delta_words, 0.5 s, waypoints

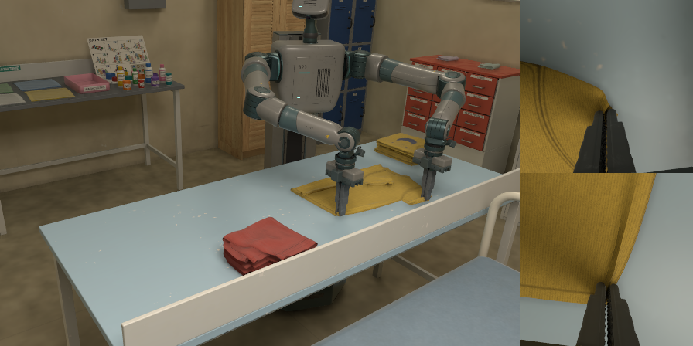R 296 765 1490, 0 100 -1, 59 -1 -81, 4. L 630 765 1629, 0 100 0, 59 0 -81, 3. Base. Camera 779, 1 39 92, 100 -3 0

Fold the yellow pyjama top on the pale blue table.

R left 3 up 8 away 4 tipnear 1 tipright 1 close 1 L left 7 up 34 away 10 tipnear 1 tipright 1 close 3 B500500500
